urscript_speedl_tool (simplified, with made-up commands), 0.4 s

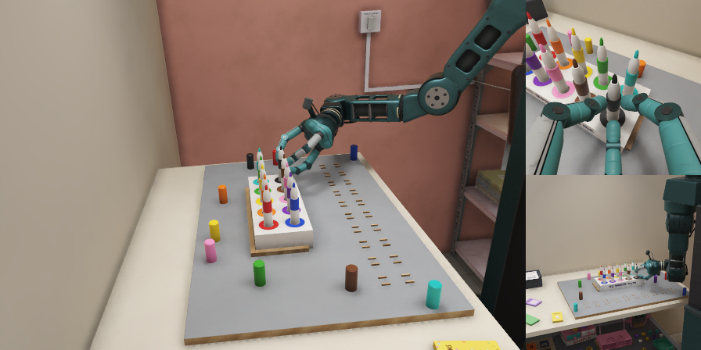R 37 395 948, -74 47 -49, -31 41 86, 24, tips 0 -17 152, 16 9 153, -22 13 152. Camera 498, -2 41 91, 100 6 0

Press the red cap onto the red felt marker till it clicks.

speedl(in_tool([-0.006, 0.003, -0.029, 0.00, 0.00, 0.00]), a=5)
rq_move(194)
set_thumb([0.000, -0.017, 0.001])
set_index([0.013, 0.008, -0.001])
set_middle([-0.001, 0.001, 0.000])
